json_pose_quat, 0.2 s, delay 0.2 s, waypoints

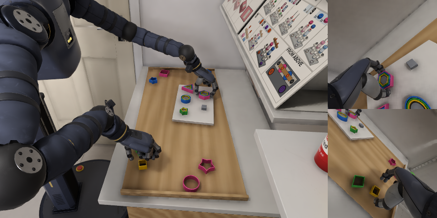R 327 -249 64, 0 0 -100, 100 2 0, 57, tips 15 11 124, 23 83 125, 6 83 126, -9 40 66, -21 39 60. L 650 121 45, -1 -1 -100, -97 26 0, 50, tips 15 -13 124, 24 -77 125, 6 -77 126, -10 -42 56, -22 -42 51. Base. Camera 336 -756 660, 10 78 -62, 99 -13 0
{"right": {"position": [0.327, -0.249, 0.064], "rotation": [0.000, 0.699, 0.715, 0.001], "gripper": 0.057, "thumb": [0.015, 0.011, 0.124], "index": [0.023, 0.083, 0.125], "middle": [0.006, 0.083, 0.126], "ring": [-0.009, 0.040, 0.066], "little": [-0.021, 0.039, 0.060]}, "left": {"position": [0.650, 0.121, 0.045], "rotation": [0.007, 0.608, -0.794, 0.003], "gripper": 0.050, "thumb": [0.015, -0.013, 0.124], "index": [0.024, -0.077, 0.125], "middle": [0.006, -0.077, 0.126], "ring": [-0.010, -0.042, 0.056], "little": [-0.022, -0.042, 0.051]}, "base": [0.000, 0.000, 0.000]}

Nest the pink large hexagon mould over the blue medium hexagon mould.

{"right": {"middle": [0.006, 0.084, 0.126], "ring": [-0.010, 0.041, 0.065]}, "left": {"position": [0.650, 0.121, 0.053], "gripper": 0.055, "thumb": [0.015, -0.010, 0.124], "index": [0.024, -0.081, 0.125], "middle": [0.006, -0.081, 0.126], "ring": [-0.010, -0.043, 0.056], "little": [-0.022, -0.042, 0.050]}, "base": [0.000, 0.000, 0.001]}
